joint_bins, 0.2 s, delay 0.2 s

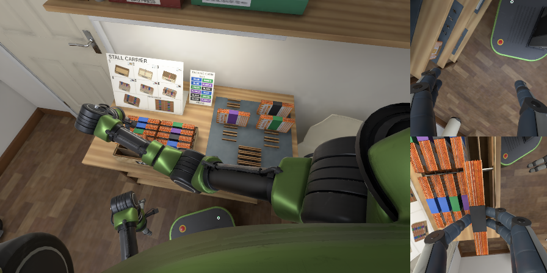R joints -49 39 67 -37 -90 -109, 542 218 220, 1 5 -100, -90 43 1, 20, tips 0 -19 145, 12 18 147, -12 18 146. L joints 6 -30 110 0 -110 0, 224 237 -14, 17 2 -98, -98 -10 -17, 126, tips 0 75 145, 12 -74 147, -12 -74 147. Torso joints 718. Base. Head -15 62. Camera 94 -15 904, 45 -12 -88, -26 -97 0

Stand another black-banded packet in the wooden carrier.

129 125 127 129 131 130 10 128 128 128 128 128 128 128 128 128 128 128 128 128 128 128 255 128 128 128 128 128 128 128 128 128 128 128 128 128 128 128
